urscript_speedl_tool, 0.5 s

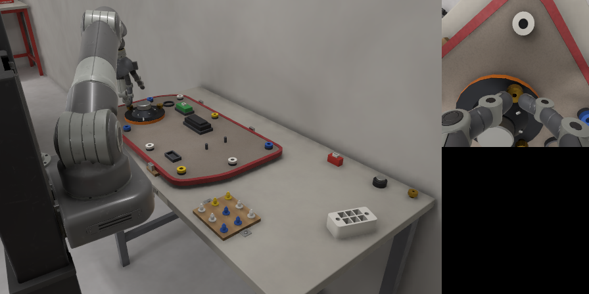R -384 570 1436, 9 100 -4, 4 4 100, 6, tips 0 -16 176, 30 124 157, 0 14 178, -30 125 157. Base. Camera 1516, -1 48 87, 100 2 0

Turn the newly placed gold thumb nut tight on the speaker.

speedl(in_tool([0.000, -0.001, 0.000, -0.02, -0.01, -1.92]), a=5)
rq_move(245)
set_thumb([0.000, 0.000, 0.000])
set_index([0.000, 0.000, 0.000])
set_middle([0.000, 0.000, 0.000])
set_ring([0.000, 0.000, 0.000])
set_base([0.000, 0.000, 0.000])
